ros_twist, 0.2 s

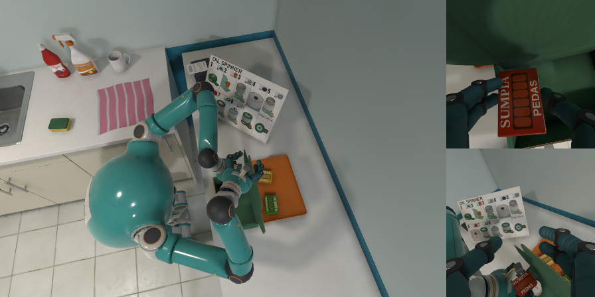R 477 -79 389, 51 73 -46, 73 -65 -22, 48, tips 0 -33 146, 12 32 146, -12 32 147. L 442 -32 125, 41 -5 -91, -26 -96 -6, 49, tips 0 33 146, 12 -32 147, -12 -35 147. Base. Camera 361 -421 1164, 5 46 -89, 98 -19 -4

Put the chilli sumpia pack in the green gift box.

right_twist: {linear: {x: 0.000, y: 0.000, z: 0.000}, angular: {x: 0.00, y: 0.00, z: 0.00}}
right_gripper: {position: 0.049}
right_thumb: {thumb_x: 0.000, thumb_y: 0.000, thumb_z: 0.000}
right_index: {index_x: 0.000, index_y: 0.000, index_z: 0.000}
right_middle: {middle_x: 0.000, middle_y: 0.000, middle_z: 0.000}
left_twist: {linear: {x: 0.020, y: -0.226, z: -0.039}, angular: {x: 0.04, y: -0.31, z: 0.32}}
left_gripper: {position: 0.034}
left_thumb: {thumb_x: 0.000, thumb_y: 0.000, thumb_z: 0.000}
left_index: {index_x: 0.000, index_y: 0.000, index_z: 0.000}
left_middle: {middle_x: 0.000, middle_y: 0.000, middle_z: 0.000}
cmd_vel: {linear: {x: 0.000, y: 0.000}, angular: {z: 0.00}}
